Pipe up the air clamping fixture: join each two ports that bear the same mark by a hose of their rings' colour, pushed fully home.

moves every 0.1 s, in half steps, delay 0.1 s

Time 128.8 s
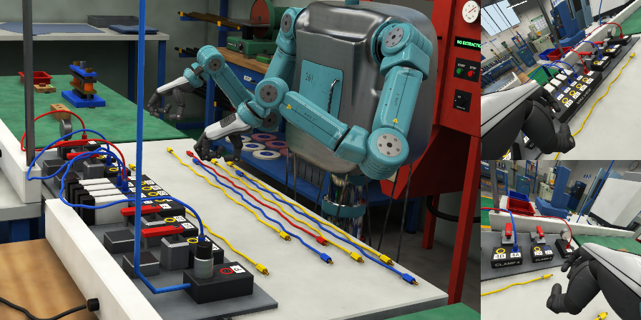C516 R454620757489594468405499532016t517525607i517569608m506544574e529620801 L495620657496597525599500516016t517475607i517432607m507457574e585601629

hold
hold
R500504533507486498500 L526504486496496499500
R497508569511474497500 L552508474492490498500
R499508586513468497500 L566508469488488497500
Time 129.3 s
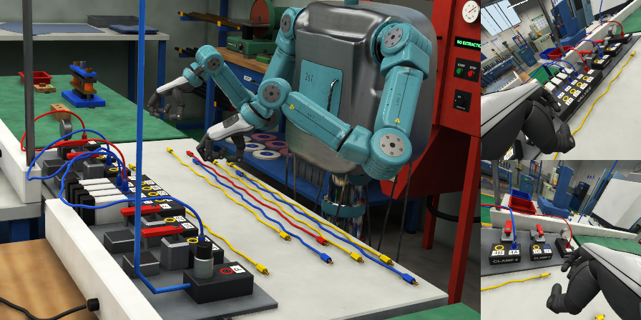C516 R454620762492595470403500526016t517525607i517569608m506544574e529619804 L498620656496597523598500517016t517475607i517432607m507457574e587601628

R499510584515468498500 L566510469488488497500
R498516582515468498500 L562516466488488497500
R498522582515468498500 L562524468490488498500
R498528580515470500500 L561530470491488496500
R497534576514470501500 L559536470491490496500
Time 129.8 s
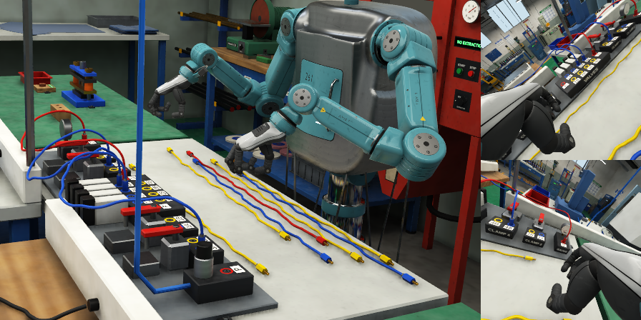C516 R454624782500598480400500500016t517525607i517569608m506544574e533613824 L513624648495599514596501527016t517475607i517432607m507457574e605599624

R498542574512472501500 L557542471491490496500
R498548572512474503500 L554548472491490496500
R499552568512474503500 L552552474491490496500
R500552566514474503500 L550552473490490498500
R499550562512476503500 L547550477492490498500
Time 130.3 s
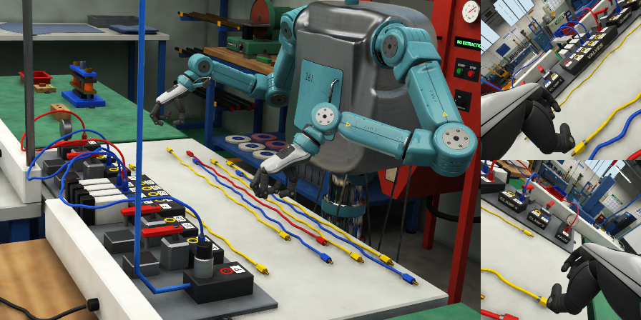C516 R454636804502600493404500472016t517525607i517569608m506544574e541607836 L530636639498600505593500537016t517475607i517432607m507457574e621596623

R499544553509480504500 L542544480493492496500
R500532541507484504500 L531534483
R499522527506490501500 L519522488497496497500
R499512514504494501500 L510512492
R499506506 L505506497
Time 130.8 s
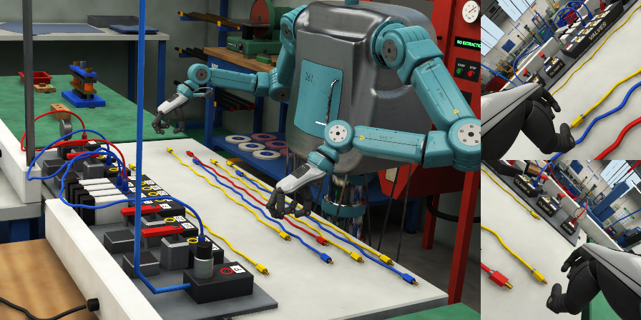C516 R454645815500600500409500458016t517525607i517569608m506544574e545603840 L538645635500600500591500542016t517475607i517432607m507457574e631593625

hold
hold
hold
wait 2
R509514482501504496500t500502500 L487524511503500497500t500499500
R513528464501506494500t501506498i501495498m500500499 L476546521504500493500t501495498i501505498m500500499
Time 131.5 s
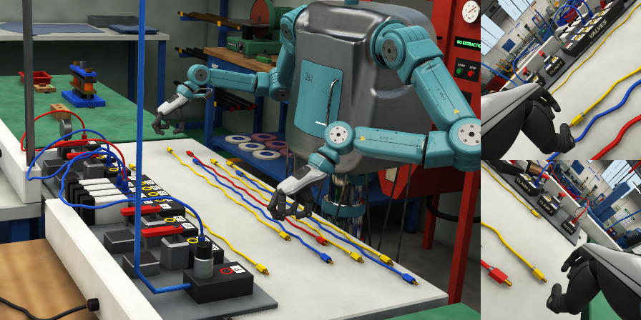C516 R454646815500600500409500458016t517525607i517569608m506544574e545603840 L538646635501600500590499543015t517475607i517432607m507457574e631593625

R514534460502506492500t500502500i500498500m499500500 L479550519504500493500t500498500i500502500m500499500
R510534469501506494500t500504499i500496499m500500499 L490540508t500496499i500504499m500500499
R508532484t501510496i502490496m500500497 L500526502t501490496i502509496m500500497
R503528495t500499500i500499500m500500501 L500514500t500501500i500500501m499500500
R500520500t501504499i501495499m500500499 L495506497t501496499i501505499m500500499
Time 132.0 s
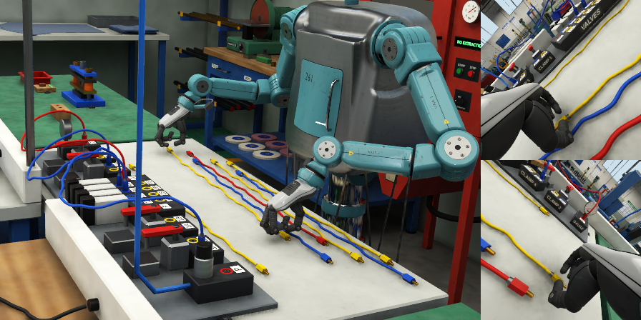C516 R457654808505600501408505462004t518534604i519560605m506544572e545607836 L535656638505600502590495543004t518467604i519439605m507457572e626601630

R500514500t500495503i499505503m500500502 L487502495t500505503i499495503m500500502
R508506502 L485502492
R515502506 L485500492
R517500506 L491500496
R516500508
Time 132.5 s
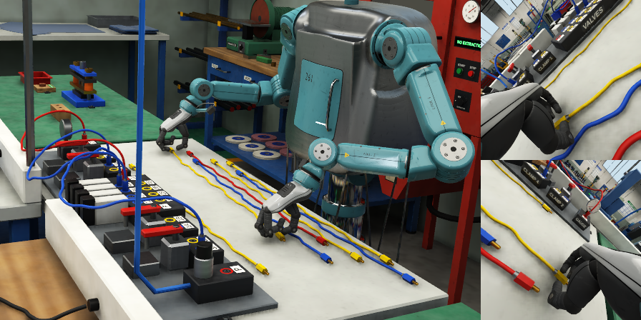C516 R458657808505600501408505462010t518529607i518565608m506544574e547607836 L532657636504600502590495542010t518471607i518435608m506457574e624602630

R516500508 L503502503
R517500506 L509502504
R517500506 L507504504
R515500506 L504508501
R509502504 L500512500
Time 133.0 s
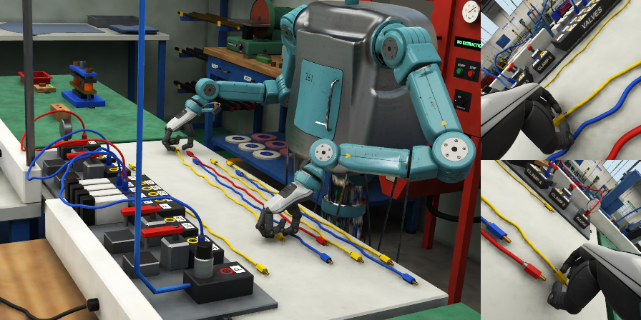C516 R463657810505600501408505462010t518529607i518565608m506544574e552606837 L533658637504600502590495542010t518471607i518435608m506457574e624602630

L500510500
R496502499
R491502496
R493506496
R497508497 Li499499502
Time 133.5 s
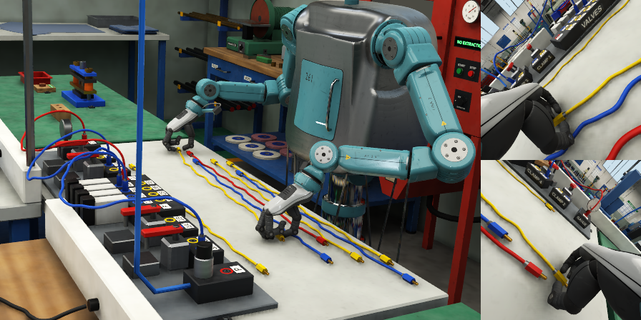C516 R463657810505600501408505462010t518529607i518565608m506544574e552606837 L533658637504600502590496543010t518471607i518436607m506457574e624602631

R500510500 L502506500
R500508500 Lt500500499
R500508500 Li499498502
hold
hold
Ri499502502
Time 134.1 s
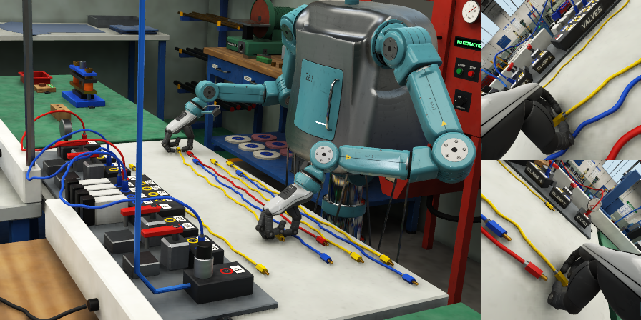C516 R462659810504600501408504462010t518529607i518564607m506544574e551607836 L533658637503600502590496542010t517471606i518436607m506457574e625602631

hold
Rt500505500i500497502 Lt500496501i500504501
Ri500496501
Lt500496500i500505500
Rt500503500i500496501 Lt500497500i501505501
Rt500498499i500500501 Lt500497500i500504501
Rt500500498i500498499m500500498 Lt500501499i500501500
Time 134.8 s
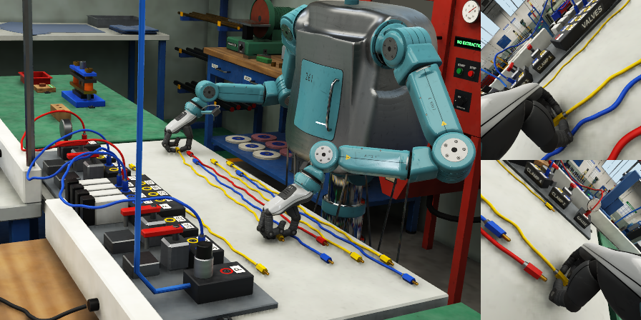C516 R462658810504600501408504462004t518533607i518561608m506544574e551607836 L533658637504600502590496543004t518467607i518441608m506457574e624602631

Rt500501498m500500497 Lt500498498i500503498m500500498
Rt500503499i500497499m500500497 Lt501497498i501504498m500500497
Rm500500497 Lm500500497
Rm500500497 Lt500497499m500500497
Rm500500497 Li500503500m500500497
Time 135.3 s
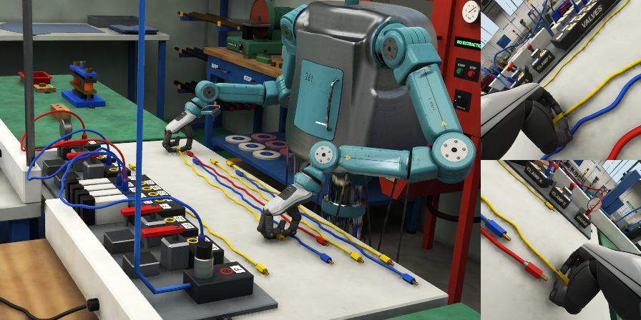C516 R462659810504600501408504462004t517533606i518560606m506544570e551607836 L533659637504600502590496543003t518467606i519442606m507457571e624602631

Rm500500497 Lm500500497
Rm500500497 Lm500500497
Rt501504499i501496500m500500497 Lt500496498i500504499m500500497
Rt501507497i501493498m500501498 Lt501493496i501507497
Rt501510495i501491497m500501498 Lt501490495i502510496m500499498
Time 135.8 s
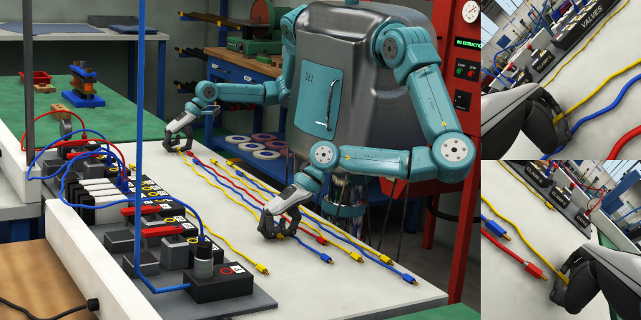C516 R462659810504600501408504462003t518533606i518559606m506544566e551607836 L533658637504600502590496543002t518467606i518442607m507457567e624602631

Lm500499498
R504504501t501510495m500500498 Lm500499498
R504498501i501492497 L501498502t501490495m500499498
R502490500 L501490502
R500480500 L500480500
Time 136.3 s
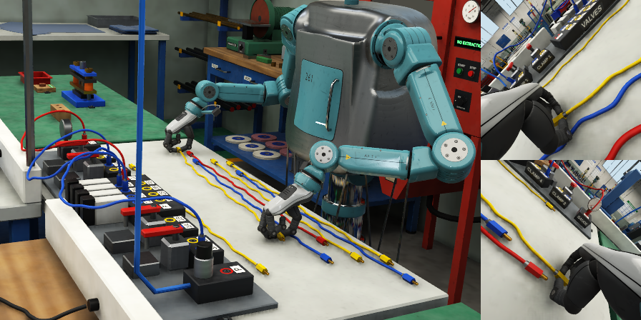C516 R462659810504600501408505462002t518535606i518558607m506545563e552607836 L533658637504600502590495543002t518466606i519443607m507455564e625602630

R500476500 L500476500
R500484500 L500484500
R500494500 L500494500
hold
hold
R500482500499500504500 L500482500497500505500
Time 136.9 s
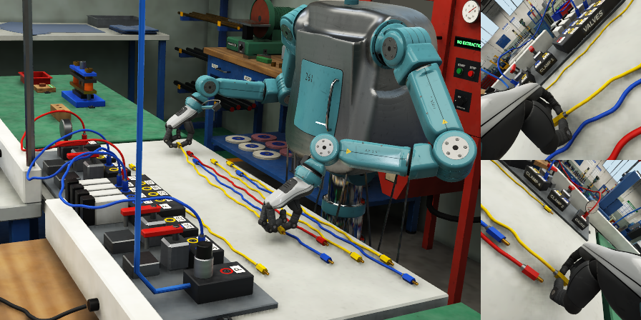C516 R463655810505600501408505462002t518535606i518558607m506545563e551606837 L533654637504600502590495542002t518466606i519443607m507455563e625601629

R500464498498500510500 L500464500496500509500
R501456496496500507500 L500456500496500507500
R496456493 L499456496499500504500
R487452486 L494452490
R481448479498500500500 L492446483502500500500e490474473
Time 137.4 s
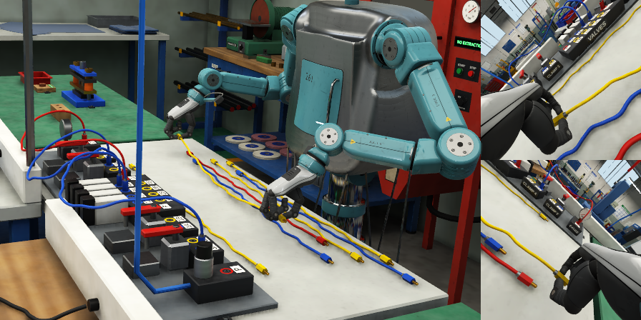C516 R462646809500600500408500462002t518535606i518558607m506545563e552604839 L533646636499600500590501543002t518466606i519443607m507455563e626598628

R478442472496498499500 L489442479504500501500e489470470
R473436466496498499500e449496499 L490438475504500501500e489468470
R469432461497498497500 L486432472504500501500
R464428456497498497500 L484428467504498501500
R459422450494498499500 L483422463505498503500
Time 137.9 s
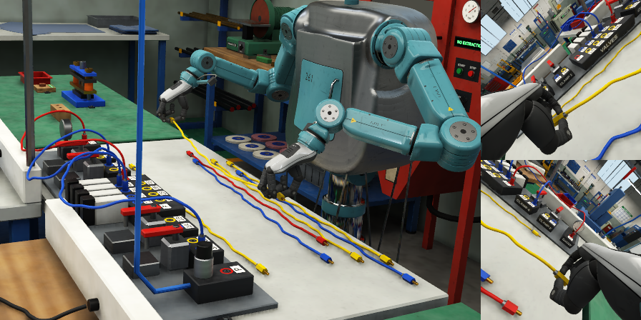C516 R456631801501600497408500461002t518535606i518558607m506545563e540603840 L530631631499600503590500543002t518466606i519443607m507455563e623591620

R454418445492500498500 L479418460505498503500
R449420440493502496500 L474420454507498504500
R443426438493506496500 L465426452507496504500
R438434435490512498500 L455434448509492504500
R432440433488516497500 L448442444509490504500
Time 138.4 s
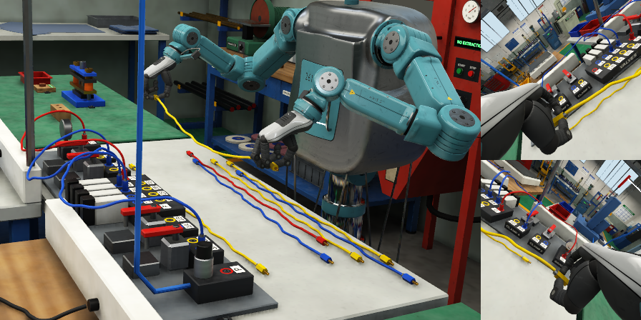C516 R445612788504600493408501461002t518535606i518558607m506545563e516595837 L525612621496600507590500544002t518466606i519443607m507455563e616584614

R426450432488520497500e417484429 L439452441509488506500
R421458430488524499500 L431460439511486507500
R419468428486530499500 L425472438511484507500
R417478429485534500500 L419480436510482509500
R419486430485536500500 L418486440510480511500
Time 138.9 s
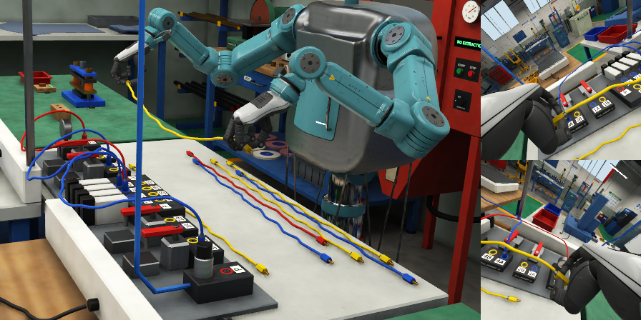C516 R424598769505598481402501481002t517535606i518558607m506545563e495590819 L507598605490598517584500554002t518466606i519443607m507455563e598583613

R422490433485536502500 L417490444510480511500
R428490434485536502500 L420494451510480511500
R434492436483536504500 L422496460512482511500
R439494437483536504500 L423496468511482513500
R443498438484536506500 L424496475509482513500
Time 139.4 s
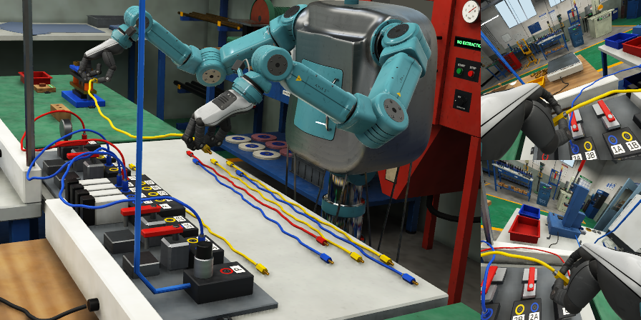C516 R406595752498595469400501510002t517535606i518558607m506545563e484585797 L487595593480595524575499567002t518466606i519443607m507455563e577580617

R449498440483536508500 L426498481509480513500
R455500441483536508500 L428500490509480515500
R461500443483536508500 L432502499509482515500
R469502443483536510500 L435502506509482515500
R481502444483534512500 L436502515510484517500
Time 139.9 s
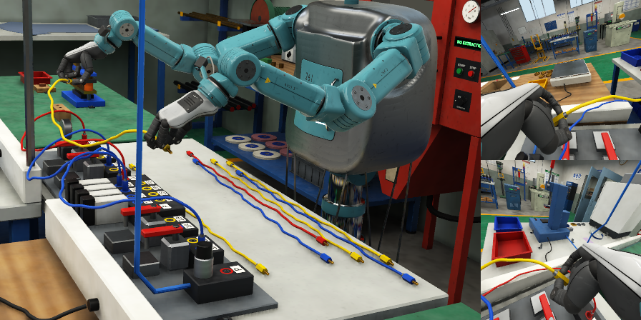C516 R391594735480589458410500544002t517535606i518558607m506545563e482579779 L465594589464588529562500578002t518466606i519443607m507455563e561574623

R493502447483534512500 L440502524508484517500
R515502450482532514500 L446502534507484514500
R536502454482532514500 L451500547507484514500
R566502461483530516500e531554493 L462500562507486512500
R589500467483528518500e527558517 L471502575506488510500
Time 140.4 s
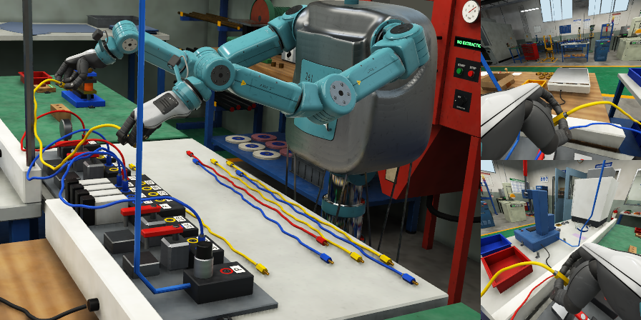C516 R391594721458578454427500568002t517535606i518558607m506545563e485582767 L449594596448580530550500586002t518466606i519443607m507455563e552574631

R605504475485522517500e522554536 L484500580504490509500
R612508483486518515500e524550535 L492500582502492507500
R613520485487514517500e537556526 L501502579501492504500
R609532486491514520500e548560514 L508504576501494502500
R598554490495514521500e555560510 L517506570503496503500e515534514
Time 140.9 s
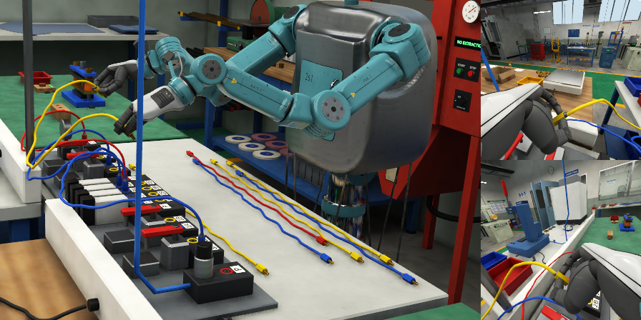C516 R416595715437563455442500581002t517535606i518558607m506545563e493596773 L445594616440575527542501591002t518466606i519443607m507455563e552584637

R581572491496512524500e557556512 L524506562501498502500
R555590493498510526500e554548516 L529506547501498502500
R532600496500508525500e545536511 L535508534
R514602495502506523500e534524502 L539508524
R500596494503504521500 L544510523
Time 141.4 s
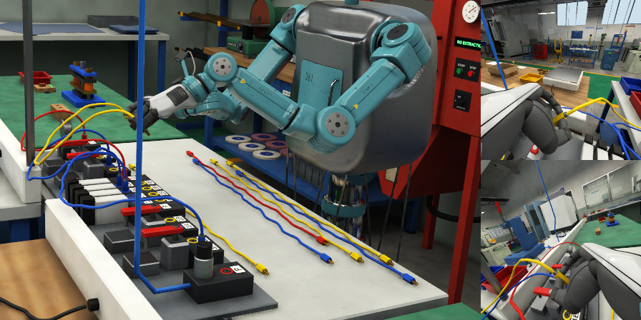C516 R434614713420546461452491587002t517535606i518558607m506545563e507609776 L452595631438574526539501592002t518466606i519443607m507455563e558593640

R482580489502502517500 L549510525
R466564487501502511500 L553512526
R454542484 L551510525
R451524483 L544510523
R460512488 L533506517
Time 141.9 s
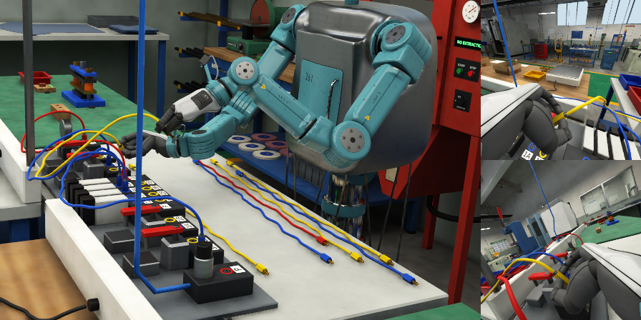C516 R428632710414535463456483588002t517535606i518558607m506545563e510610769 L465598637438574526539501592002t518466606i519443607m507455563e567601640

R473506493 L522504512
R487502495 L511502507
R494500499
L502502500500500498500
hold
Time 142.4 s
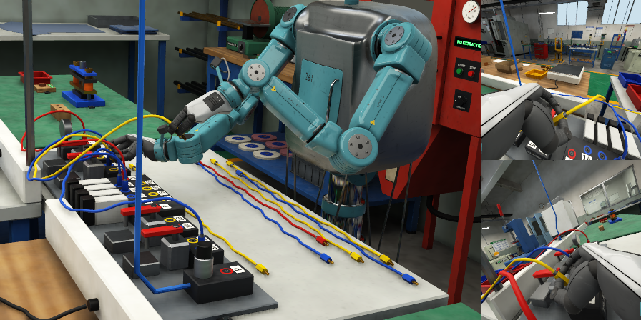C516 R421634708414536463456483588002t517535606i518558607m506545563e507606763 L470599640438574526539500592002t518466606i519443607m507455563e571604640

R500500500
Rt503510495
hold
hold
hold
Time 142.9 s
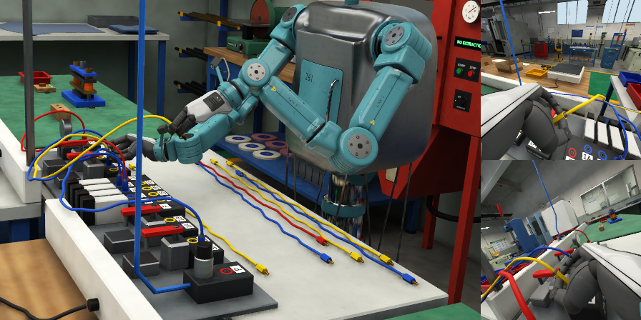C516 R421634708414536463456483588002t518535606i518558607m506545563e507606763 L470599640438574526539500592002t518466606i519443607m507455563e571604640

R500508502501500502500
R499516504505500503500
R501520504505500503500
R501518504505498503500
R501518502
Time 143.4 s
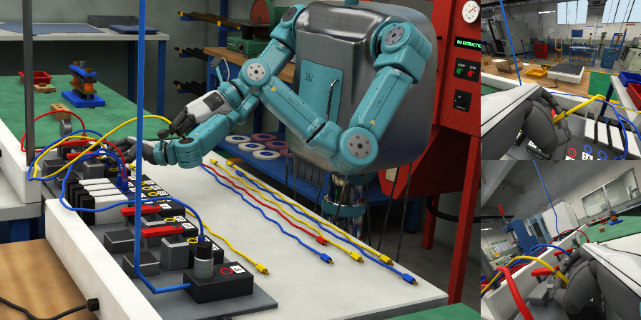C516 R421637708413535464456480587002t519535606i518558607m506545563e508606762 L470599640438574526539500592002t518466606i519443607m507455563e571604640

R500518502
R502514500e511502488
R501512502e517508490
R503512503t500510495i502490496 L500500500
hold
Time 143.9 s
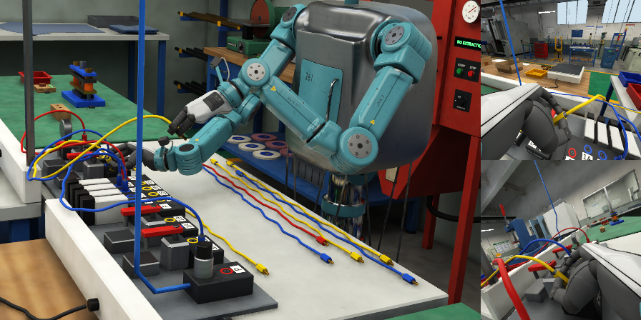C516 R421640709413535464455478587002t519535606i518558607m506545563e510606760 L470599640438574526539500592002t518466606i519443607m507455563e571603640

hold
hold
hold
R503504503499502498500t500509496i501491496
R505504503493502494500t500507497i501493497
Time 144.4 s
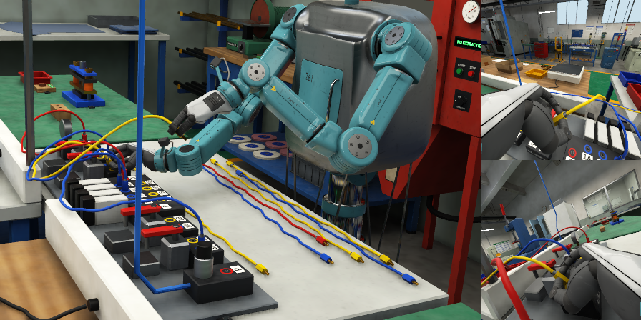C516 R421641709413535464455478587001t519535606i519558608m506545563e510607760 L470599640438574526539500592002t518466606i519443607m507455563e571604640

R508502508486500490500t500506497i501494497
R510502511483500487500t500505497
R510502511481500487500i500495497
R510502509485500488500t500505498i500495498
R510502511488500491500i500496498
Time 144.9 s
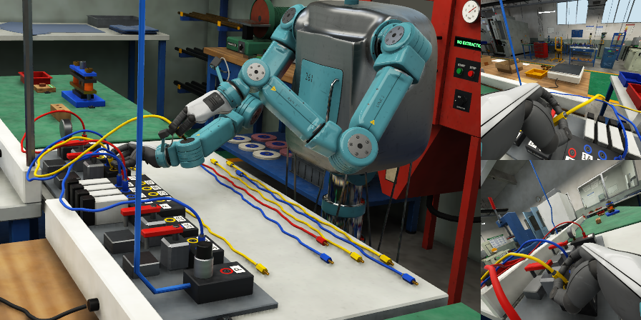C516 R423640710416537460454492589002t518534606i519558608m506545563e512610765 L470599640438574526539500592002t518466606i519443607m507455563e571604640

R508504508493500494500t500504498
hold
hold
Rm500500501
hold
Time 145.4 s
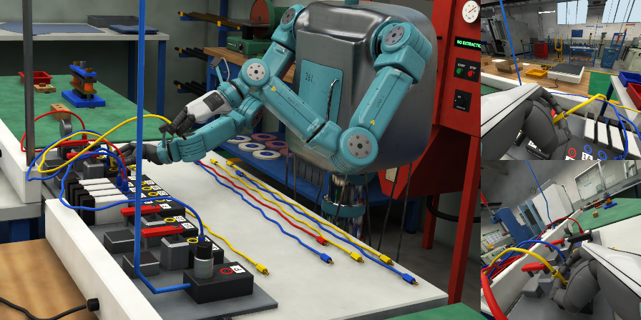C516 R424640711418538458454499589002t519534607i518558608m506545563e513611768 L470599640438574526539500592002t518466606i519443607m507455563e571604640

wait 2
Rt499506497i501494497m500500501
R503506503t500512494i502489494m500500502
R505510503t501518490i504484490m500500501
R505512503t501519489i504483489m500500499
R505516503
R506520501
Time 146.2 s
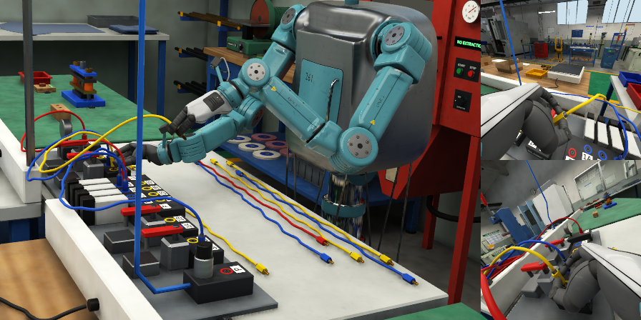C516 R424641711418538458454499589002t519535607i518558608m506545565e513611768 L470599640438574526539500592002t518466606i519443607m507455563e571604640

R506520501t500518488m500501499
R504516499
hold
hold
hold
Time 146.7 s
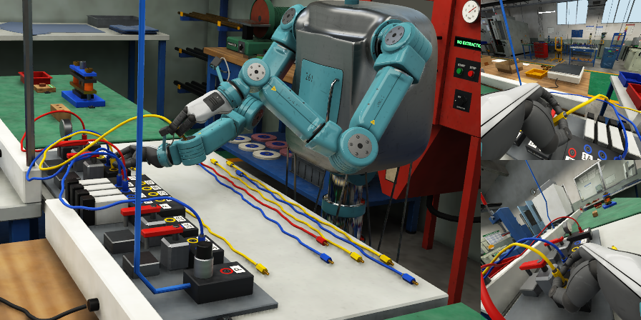C516 R424642711417538458454499589002t520535607i518558608m506545563e513611767 L470599640438574526539500592002t518466606i519443607m507455563e571604640

R506512501t499517489
R504506501t499508496i502491496
R500500500501502496500t500499500i500499500
R498494500503508486500i500501500
R497486497508516475500t500498500i499502500
R495482497510518469500t500498500i499503500
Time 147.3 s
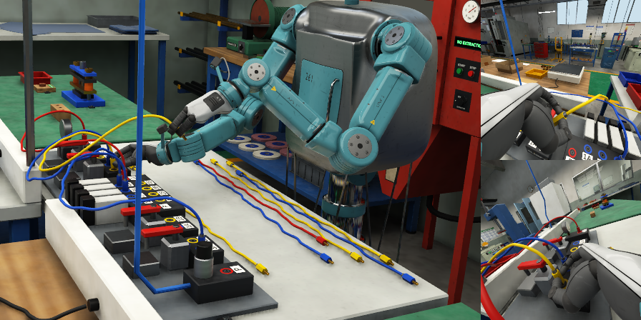C516 R424642712419544462458500591004t520534607i518559608m506545563e513611766 L470599640438574526539500592002t518466606i519443607m507455563e571604640

R495482497510518469500t501496502i500504500e473466458
R494484499510520469500t501496500i500504500e467456461
R496484499512520468500e464448456
R497484497512518468500t500500499m500500501e467440452
R497484497509516471500t498501499m500499505e469438453
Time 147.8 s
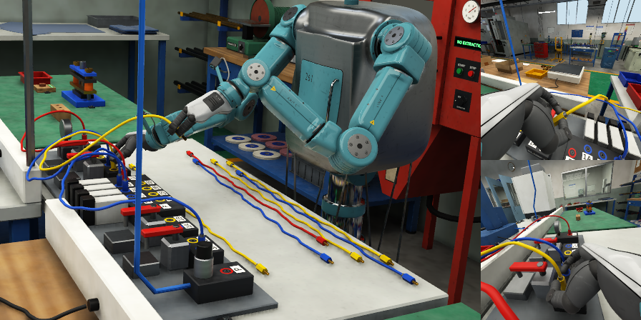C516 R423638712429568481474501597011t521529607i518564608m506545563e506601755 L470599640438574526539500592002t518466606i519443607m507455563e571604640

R498488500507512481500i500500499m500500506
Rt498500499m500500506
Rm500500505
Rt499500500m500499504
Rm500499504
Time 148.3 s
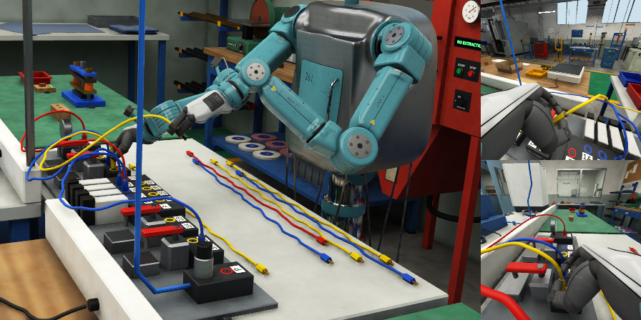C516 R423637712437576488481500598010t518530606i518564608m506544572e502592749 L470599640438574526539500592002t518466606i519443607m507455563e571604640

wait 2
Rt499505500i500495500
hold
Rt500504500i500495500
Ri500495500
Rt500501500i500495500
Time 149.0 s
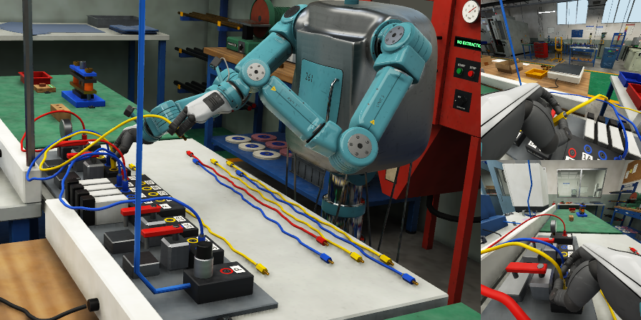C516 R423637712436576488481500598003t517534606i518560608m506544574e502592749 L470599640438574526539500592002t518466606i519443607m507455563e571604640

Rt500501500i501495500
Rt500502500i501495500
Rt500503500i501495500
Rt500504500i501495499
R500500500i500499499
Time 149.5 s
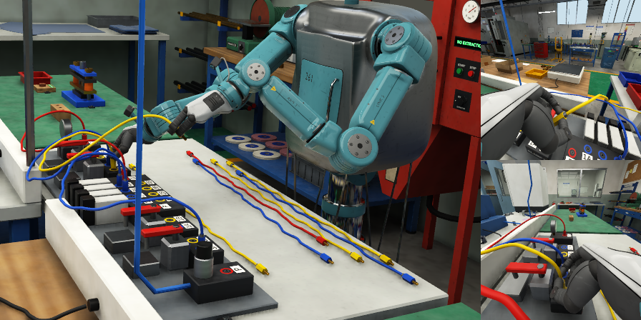C516 R423637712436576488481500598000t518536607i519554609m506544574e502592749 L470599640438574526539500592002t518466606i519443607m507455563e571604640

Rt500505497i500495497
Rt501511493i502488492m500500497
Rt502513492i503486491
Rt502514491i503485490m500500497
Rm500500497
Rt501515491i503485490m500500497e492498506
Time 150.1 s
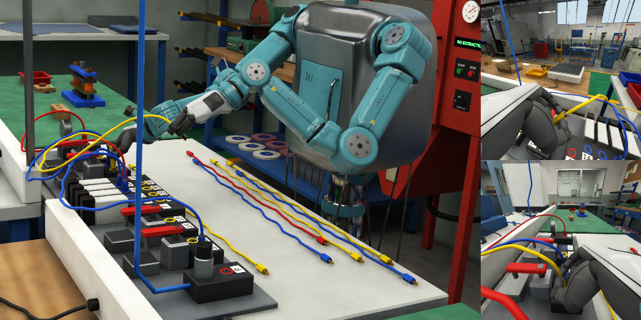C516 R423637712436576488481499598000t518537607i519553608m507544571e502592749 L470599640438574526539500592002t518466606i519443607m507455563e571604640

R500500500t502516491m500500497
Rt502516490i503484489m500500497
Rm500500497
Rt502517490m500500497
R502500500t502517489i504483488m500500497
R504500501t502518489m500500497
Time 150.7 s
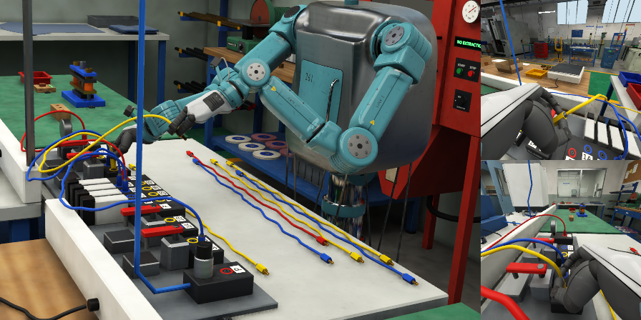C516 R423637712436576488481499598000t518537606i519553608m507544565e501592749 L470599640438574526539500592002t518466606i519443607m507455563e571604640

R506502501t502518488i504482487m500501498e496500507
R506506500t502519488e494500507
R504512499t503521486i505480485e497498503
R502518500t503523484i505478483e498498500
R501522502t503525482i505476481e500496498
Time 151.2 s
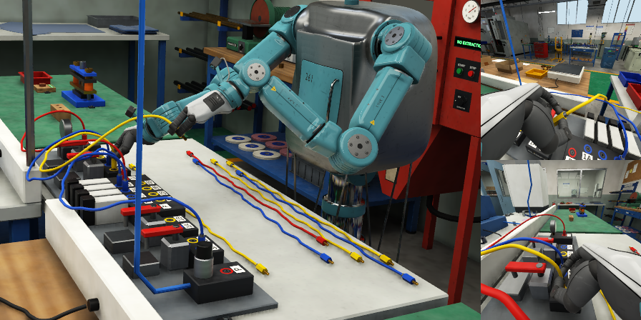C516 R424637712436576488481499598000t518537606i519553607m507545563e500592751 L470599640438574526539500592002t518466606i519443607m507455563e571604640

R501526502e501498496
R501530502t503524484i505477483e501498494
R501532502e501498494
R503532505e503498497
R503526503e503498497
